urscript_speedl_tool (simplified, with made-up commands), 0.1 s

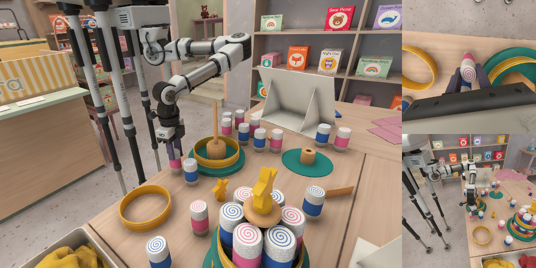R -121 424 629, 0 100 -1, 38 0 93, 32. Base. Camera 1274, -3 49 87, 100 6 0

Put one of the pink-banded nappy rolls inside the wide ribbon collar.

speedl(in_tool([-0.007, 0.008, -0.074, 0.00, -0.01, -0.63]), a=5)
rq_move(185)
set_base([0.000, 0.000, 0.00])
